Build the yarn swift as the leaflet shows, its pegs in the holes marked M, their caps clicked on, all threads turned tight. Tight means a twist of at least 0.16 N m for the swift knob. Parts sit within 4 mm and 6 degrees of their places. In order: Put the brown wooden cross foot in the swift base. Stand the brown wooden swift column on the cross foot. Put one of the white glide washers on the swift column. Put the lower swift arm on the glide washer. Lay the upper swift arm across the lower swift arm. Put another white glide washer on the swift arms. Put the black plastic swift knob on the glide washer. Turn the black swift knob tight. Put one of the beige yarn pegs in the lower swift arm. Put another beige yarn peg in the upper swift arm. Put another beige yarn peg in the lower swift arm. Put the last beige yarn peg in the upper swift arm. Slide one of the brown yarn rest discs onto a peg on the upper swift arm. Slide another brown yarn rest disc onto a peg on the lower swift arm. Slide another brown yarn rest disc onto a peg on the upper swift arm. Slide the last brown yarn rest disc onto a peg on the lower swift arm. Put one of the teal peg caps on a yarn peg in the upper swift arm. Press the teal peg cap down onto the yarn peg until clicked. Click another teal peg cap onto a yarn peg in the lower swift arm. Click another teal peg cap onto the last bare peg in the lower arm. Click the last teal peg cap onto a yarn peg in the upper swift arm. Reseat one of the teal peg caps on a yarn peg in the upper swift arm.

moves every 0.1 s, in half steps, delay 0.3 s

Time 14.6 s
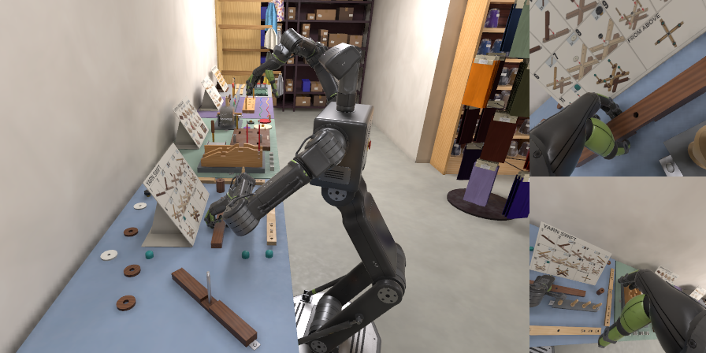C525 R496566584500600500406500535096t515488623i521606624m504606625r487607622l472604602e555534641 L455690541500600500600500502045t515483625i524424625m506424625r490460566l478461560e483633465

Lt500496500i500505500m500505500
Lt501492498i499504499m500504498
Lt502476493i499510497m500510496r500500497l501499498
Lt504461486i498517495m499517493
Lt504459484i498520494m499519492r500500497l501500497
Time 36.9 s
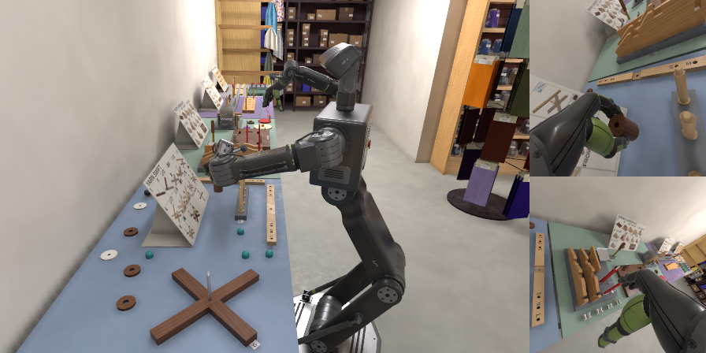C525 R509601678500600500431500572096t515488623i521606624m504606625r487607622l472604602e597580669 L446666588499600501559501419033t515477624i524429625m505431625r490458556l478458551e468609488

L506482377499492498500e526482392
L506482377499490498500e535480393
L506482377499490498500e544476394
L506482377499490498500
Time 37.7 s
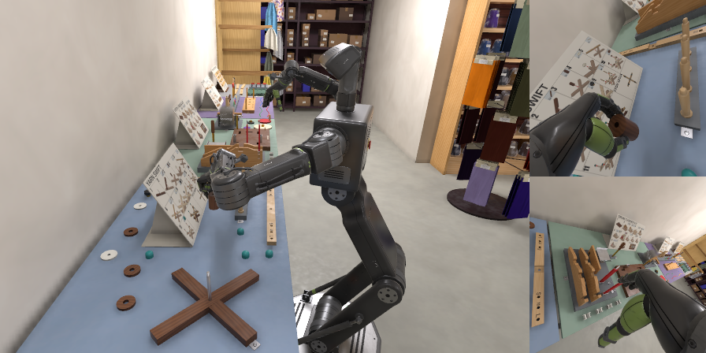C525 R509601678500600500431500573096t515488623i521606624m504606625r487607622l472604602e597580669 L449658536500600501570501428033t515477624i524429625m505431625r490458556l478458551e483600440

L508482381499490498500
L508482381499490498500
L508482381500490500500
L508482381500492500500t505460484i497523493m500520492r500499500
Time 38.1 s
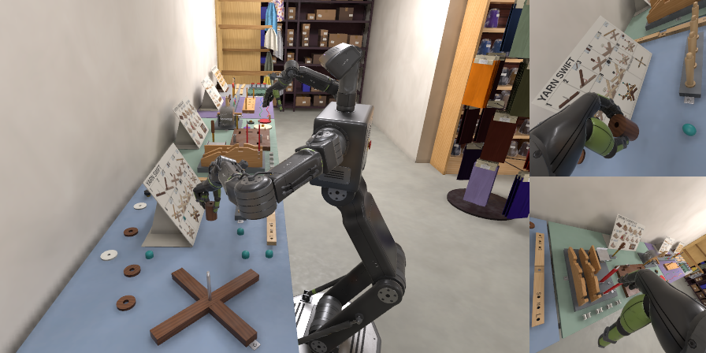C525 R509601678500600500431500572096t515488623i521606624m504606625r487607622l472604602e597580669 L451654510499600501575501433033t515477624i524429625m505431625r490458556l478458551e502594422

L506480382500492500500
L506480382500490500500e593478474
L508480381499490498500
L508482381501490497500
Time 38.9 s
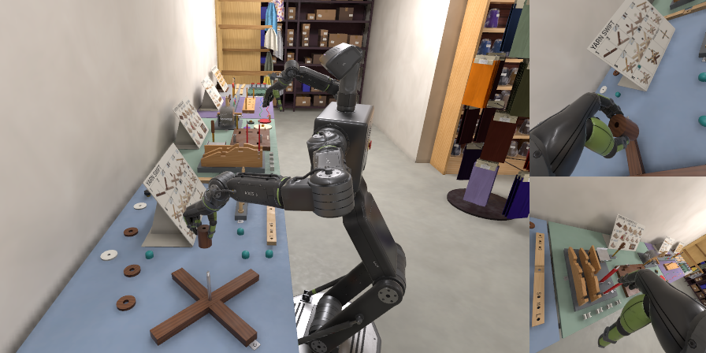C525 R509601678500600500431500572096t515488623i521606624m504606625r487607622l472604602e597580669 L453647458500600502584501445033t515477624i525429625m505431625r490457556l478458551e540582410

L502500438
L502520468
L501518489
hold
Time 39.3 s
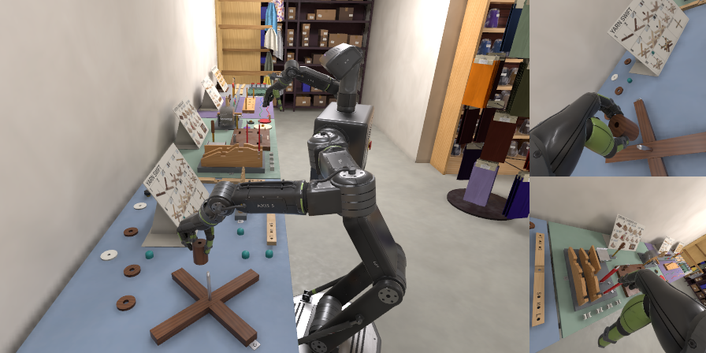C525 R509600677500600500431500572096t515488623i521606624m504606625r487607622l472604602e597579669 L455644437499600502587502450033t515477624i525429625m505431625r490457556l478458551e547583410

hold
L501498502500498500500
Li496524492
hold
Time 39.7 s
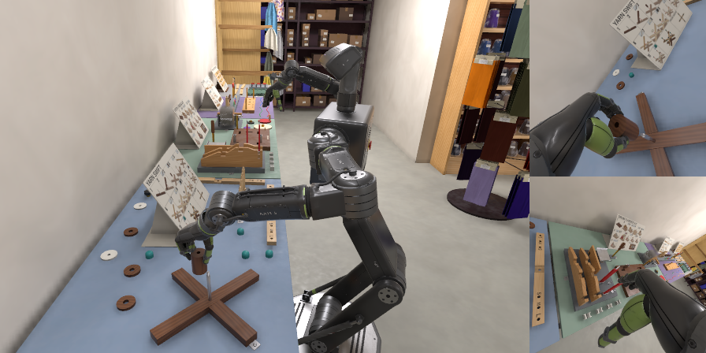C525 R509601678500600500431500572096t515488623i521606624m504606625r487607622l472604602e597579669 L455647434499600502587502450033t515477624i525429625m505431625r490457556l478458551e547584410

hold
L502498499
L507498502
L519500506
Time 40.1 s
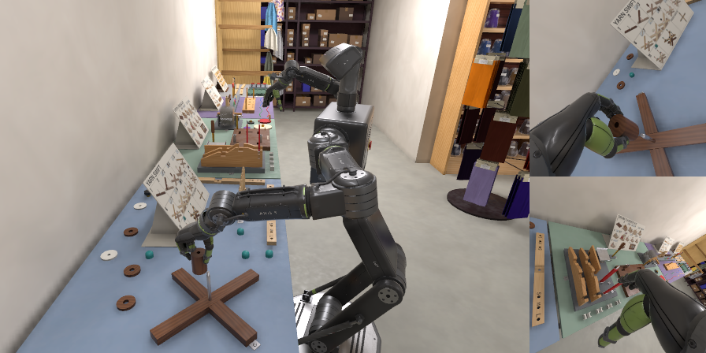C525 R509601678500600500431500572096t515488623i521606624m504606625r487607622l472604602e597579669 L455647435499600502587502451033t515477624i524429625m505431625r490457556l478458551e547584410

L526504508
L524506509499500498500
L517506507
L508504504
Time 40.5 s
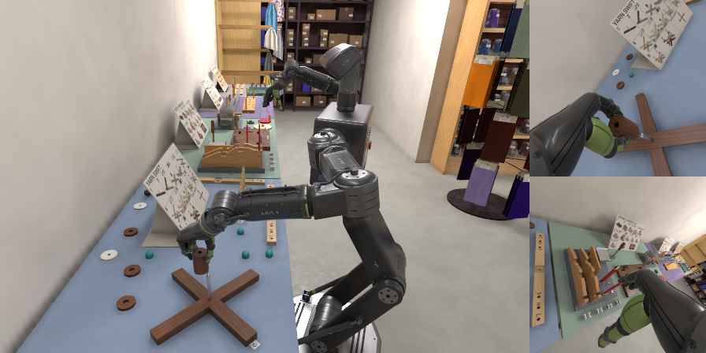C525 R509601678500600500431500572096t515488623i521606624m504606625r487607622l472604602e597579669 L457647435499600502587502451033t515477624i523429625m505431625r490457556l478458551e550583410

hold
hold
hold
hold
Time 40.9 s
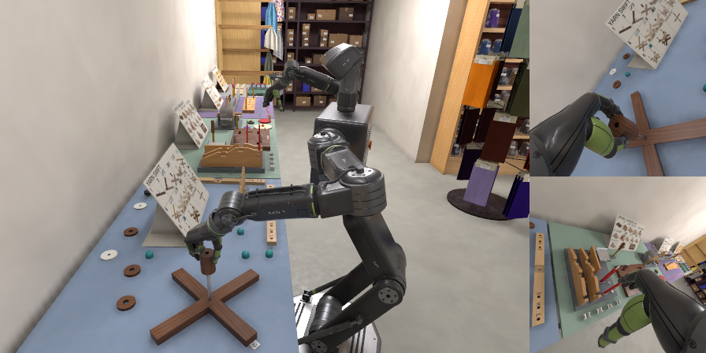C525 R509601678500600500431500573096t515488623i521606624m504606625r487607622l472604602e597579669 L460649436500600502587501451033t515477624i523429625m505431625r490457556l478458551e551582410

hold
L499498503
hold
L499500503
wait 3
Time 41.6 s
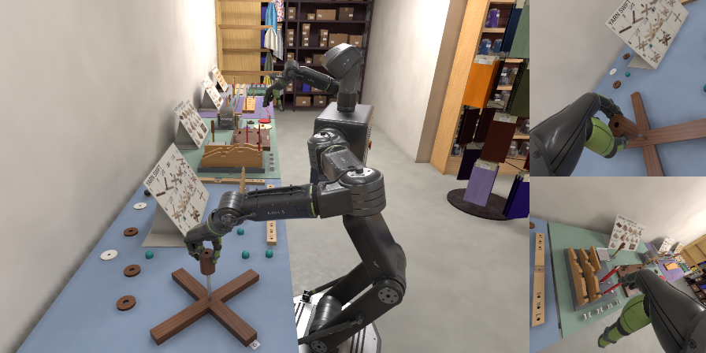C525 R509601678500600500431500572096t515488623i521606624m504606625r487607622l472604602e597579669 L460649436500600502587501451033t515477624i523429625m505431625r490457556l478458551e551583410

L502498499
L501500497
L501504497501500502500
L500506500
L502508499
L502508499
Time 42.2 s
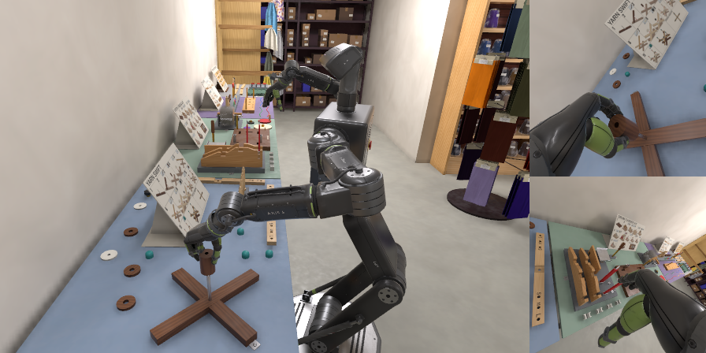C525 R509601678500600500431500572096t515488623i521606624m504606625r487607622l472604602e597579669 L460649436500600502587501451033t515477624i523429625m505431625r490457556l478458551e551583410

L501508502
L501508502
L500508500t504460484
L498508501
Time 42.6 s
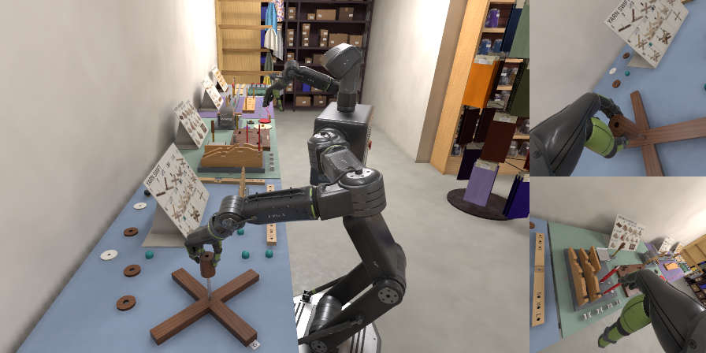C525 R509601678500600500431500572096t515488623i521606624m504606625r487607622l472604602e597579669 L460651436500600502587501451033t515477624i523429625m505431625r490457556l478458551e551583410

L498508501
L500506500
L501504502
hold
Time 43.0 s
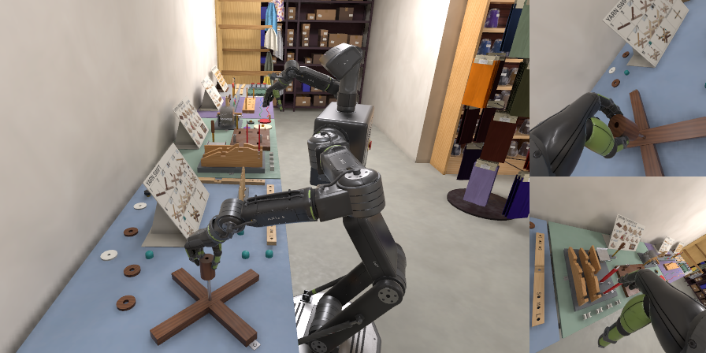C525 R509601678500600500431500572096t515488623i521606624m504606625r487607622l472604602e597579669 L460653436500600502587501451033t515477624i523429625m505431625r490457556l478458551e550583410

hold
hold
L500512500
L500528500
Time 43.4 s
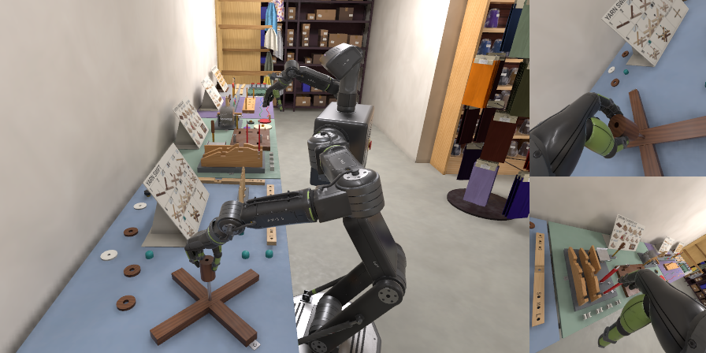C525 R509601678500600500431500572096t515488623i521606624m504606625r487607622l472604602e597579669 L460654436500600502587501451033t515477624i523429625m505431625r490457556l478458551e550583410

L500538500
L500542500
L500544500498500501500
L500544500
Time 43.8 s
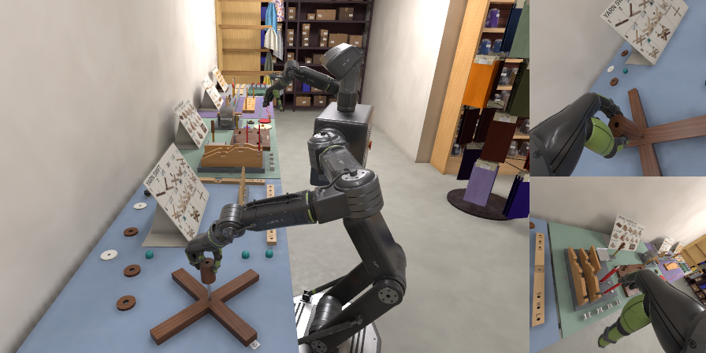C525 R509601678500600500431500572096t515488623i521606624m504606625r487607622l472604602e597579669 L460659436500600502587501451033t515477624i523429625m505431625r490457556l478458551e548584410

L500544500
L500542500
L500534500
L500524500
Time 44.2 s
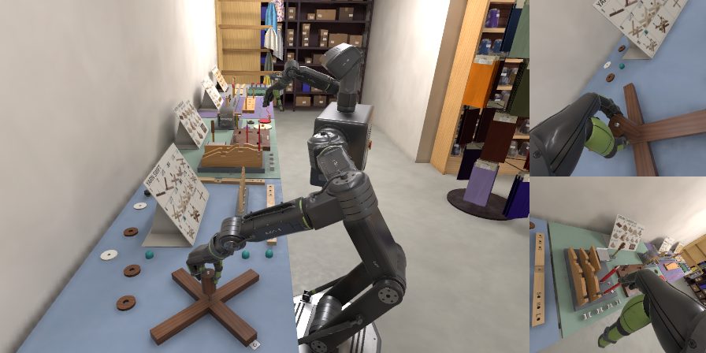C525 R509601678500600500431500572096t515488623i521606624m504606625r487607622l472604602e597579669 L460668436500600501587501451033t515477624i523429625m505431625r490457556l478458551e544585410

hold
L500502500
hold
Lt503460484m501519493
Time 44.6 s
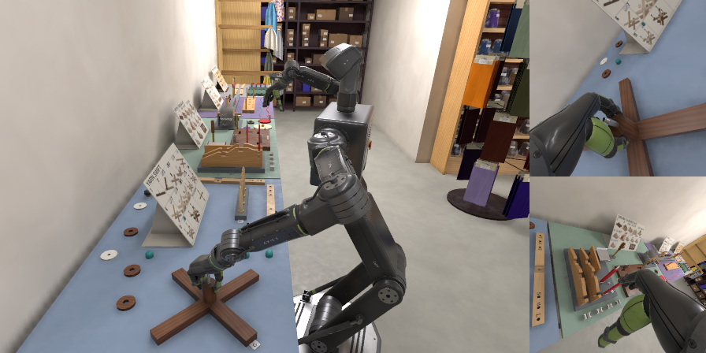C525 R509601678500600500431500572096t515488623i521606624m504606625r487607622l472604602e597579669 L460675436500600501587501451033t515477624i523429625m505431625r490457556l478458551e541587410

Lt502469490i498519495m501515495
Lt500489498i499506499m500505499
L500498500t500501500i500499500m499499500
Lt501503500i499497500m499497500
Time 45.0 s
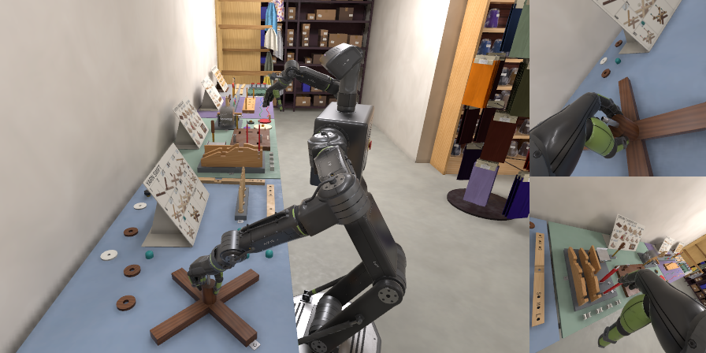C525 R509601678500600500431500572096t515488623i521606624m504606625r487607622l472604602e597579669 L460675436499600501587501451033t515478624i524429625m506430626r490457556l478458551e541587410

Lt500504500i499495500m499495500
Lt500504500i499495500m500495500r500502503l500502504
Lt500502500i500497500m501498500r500501503l500501503
Lt500499500i501502500r500502506l501502506
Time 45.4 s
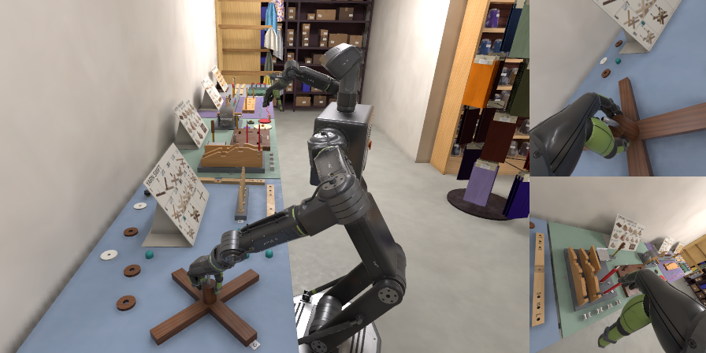C525 R509601678500600500431500572096t515488623i521606624m504606625r487607622l472604602e597579669 L460675436499600501587501451040t515481624i523425626m505427626r490457556l478458551e541587410

Ll501500503
Ll500500503
Lr500500502l500500502
Lr500500502
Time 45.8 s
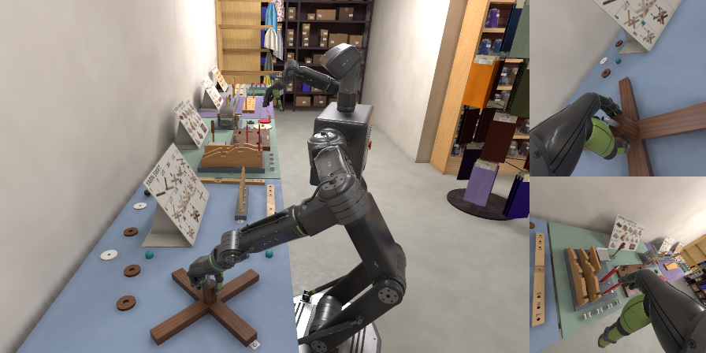C525 R509601678500600500431500572096t515488623i521606624m504606625r487607622l472604602e597579669 L460675436499600501587501451042t515482624i524425626m506425626r490459562l479460556e541587410

Lr500500502
L500494500r500500502l501500501
L500470500
L503444501l500500501e532494500
L503426501e536492500
L500418500
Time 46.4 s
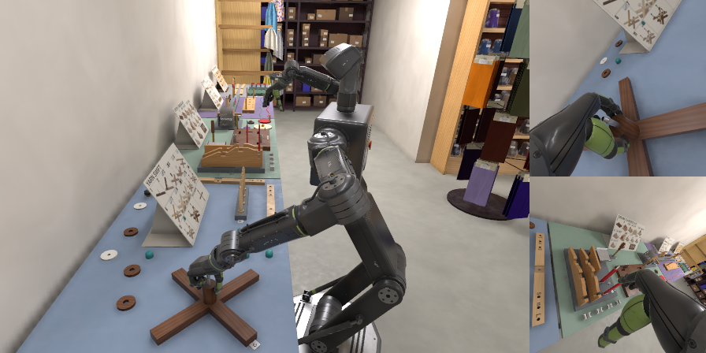C525 R509601678500600500431500572096t515488623i521606624m504606625r487607622l472604602e597579669 L460674436500600501587501451041t515482624i524425626m506425626r490459565l479460559e542586410

L500430500
L502450499
L500474500
L500490500
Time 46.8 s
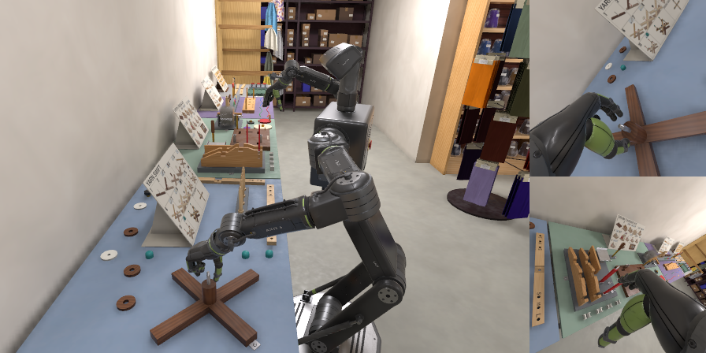C525 R509600678500600500431500572096t515488623i521606624m504606625r487607622l472604602e597579669 L460659436499600501587501451041t515482624i524425626m506425626r490459566l478460559e549584410

hold
hold
hold
Lt500503501i499495501m500504497
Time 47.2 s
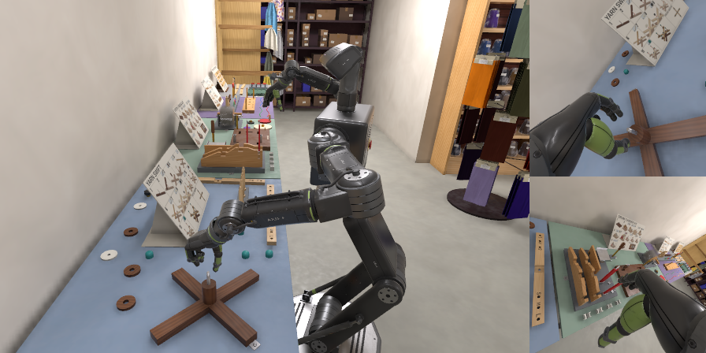C525 R509601678500600500431500572096t515488623i521606624m504606625r487607622l472604602e597579669 L460654436499600501587501451041t515482624i524425626m506425626r490459566l478460559e550583410

Lt500512502i497485502m499518487
Lt500523500i494477500m499530467
Lt500526498i493476497m500525459
Lt500519497i494484496m501512465
Lm501502481
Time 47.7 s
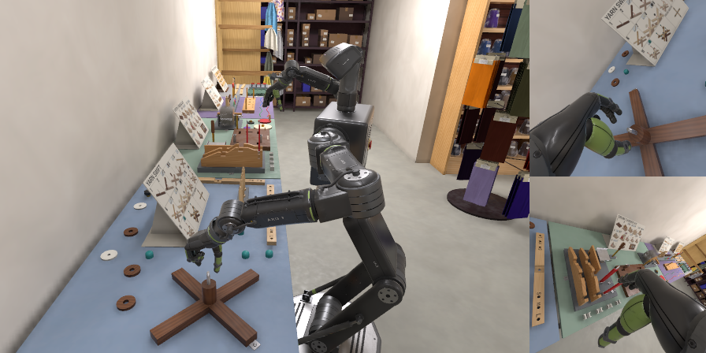C525 R509601678500600500431500572096t515488623i521606624m504606625r487607622l472604602e597579669 L460654436499600501587501451051t515493626i521411627m505444611r490459566l478460559e550583410

hold
Lm500500497
Lt500499500i500501501
L500494500t501489501i500517499
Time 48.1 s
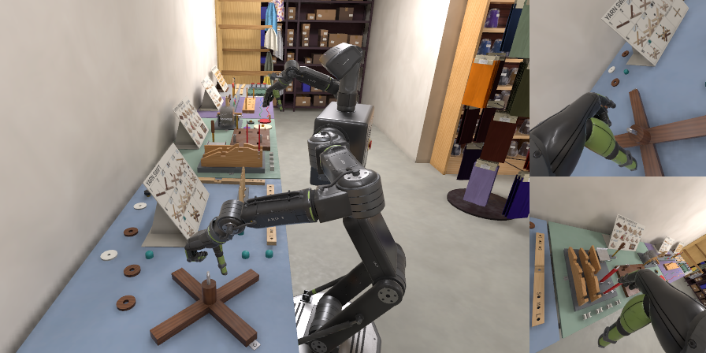C525 R509601678500600500431500572096t515488623i521606624m504606625r487607622l472604602e597579669 L460654436499600501587501451071t515512623i515395624m506456575r490459566l478460559e550584410

L500484500t500485501i500518497
L501482502t500486499i500514495
Lt500489493i500506493
Lt500491498i500506498
Lt500483502i501516497m500500497r500500498l501500498
